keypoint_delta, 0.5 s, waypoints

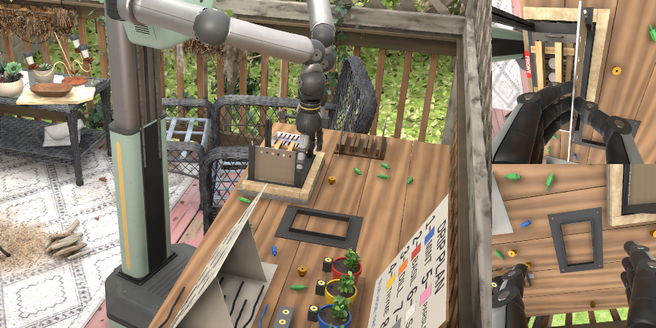R 193 862 1672, 0 100 1, 33 -1 94, 126, tips 0 -74 145, 23 73 147, 0 73 147, -23 73 146. L 221 890 1957, -16 99 5, 95 16 -28, 0, tips 0 7 144, 23 -7 146, 0 -6 146, -23 -6 146. Base. Camera 1113, 1 47 88, 100 -2 0

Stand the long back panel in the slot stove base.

R500500500t500500500i500499500m500500500r500499500 L499557500502500499502500499t500475485i500514494m500517491r500515493 B500500500
